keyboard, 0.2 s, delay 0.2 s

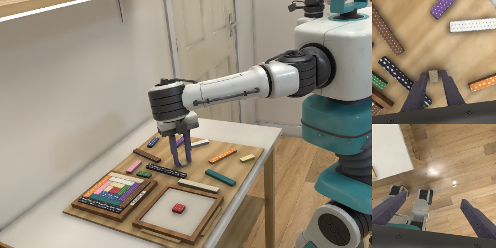R 425 418 1297, 0 100 0, 80 0 60, 128. L -84 639 1053, 0 100 0, 92 0 38, 34. Camera 669, -5 43 90, 99 11 0

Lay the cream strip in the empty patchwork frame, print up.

L> x18
